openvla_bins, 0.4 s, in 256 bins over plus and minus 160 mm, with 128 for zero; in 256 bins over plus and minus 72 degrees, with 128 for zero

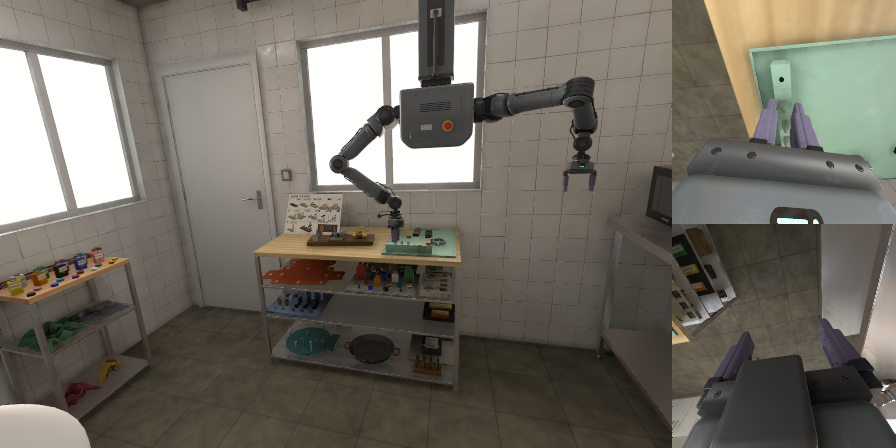R 1142 -167 1610, 7 97 25, 94 2 -33, 94. L 330 84 1889, 7 97 25, 55 -25 80, 22. Base. Camera 655, -7 -97 -25

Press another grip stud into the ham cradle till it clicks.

128 128 128 128 128 128 255 129 137 130 128 128 128 61 128 128 128
